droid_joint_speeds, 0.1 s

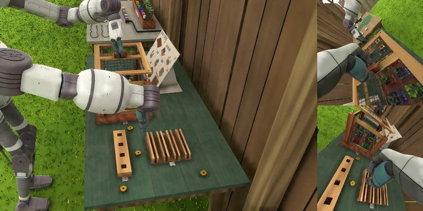R joints 83 56 -95 61 131 -65 -90, 718 -464 176, 1 1 -100, 19 98 1, 18, tips 21 39 153, 34 77 155, 9 77 155. L joints 61 30 -49 101 74 -76 -39, 664 -1 312, 21 0 -98, -1 100 -1, 14, tips 22 -40 153, 34 -75 155, 9 -76 154. Torso joints 564. Base. Camera 570 -1377 939, 18 79 -58, 98 -20 3

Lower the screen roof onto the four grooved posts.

[0.00, 0.01, 0.00, 0.00, 0.00, 0.00, 0.00, 0.85, 0.000, 0.000, 0.000, 0.000, 0.000, 0.000, 0.000, 0.000, 0.000, -0.05, 0.00, -0.03, 0.05, -0.06, 0.04, 0.03, 1.00, 0.000, 0.000, 0.000, 0.000, 0.000, 0.000, 0.000, 0.000, 0.000, 0.000, 0.000, 0.000, 0.00]
